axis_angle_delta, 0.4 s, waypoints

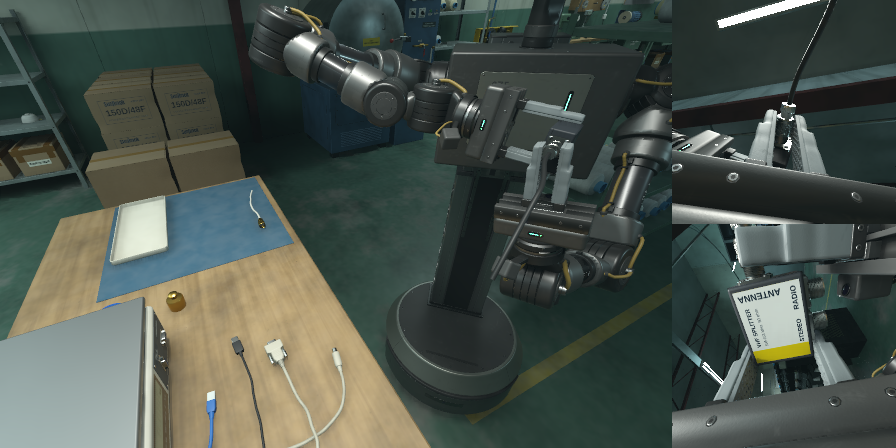R 439 3 341, 36 93 -7, 7 -10 -99, 55. L 521 -27 351, -2 -17 99, 35 92 17, 17. Camera 961 -152 513, -77 -29 -57, -33 94 -3

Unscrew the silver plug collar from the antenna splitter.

right position: 0.1 0.1 0.0; rotation: -0.78 0.36 0.51 0.5; gripper: 4.5
left position: 0.1 0.3 0.3; rotation: 0.93 -0.37 0.10 38.7; gripper: 0.0
